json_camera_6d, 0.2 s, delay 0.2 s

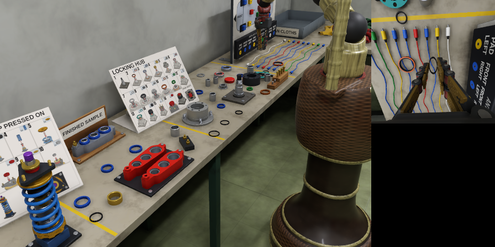R 478 -486 2280, 4 88 47, -81 -24 53, 21. Base. Camera 799, -5 -88 -48
{"arm": {"position": [0.478, -0.486, 2.280], "rotation": [-0.585, 0.404, -0.703, -0.810, -0.244, 0.534], "gripper": 0.021}, "base": [0.000, 0.000, 0.000]}

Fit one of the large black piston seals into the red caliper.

{"arm": {"position": [0.479, -0.485, 2.282], "rotation": [-0.585, 0.404, -0.703, -0.809, -0.243, 0.534], "gripper": 0.018}, "base": [-0.008, 0.031, 0.000]}
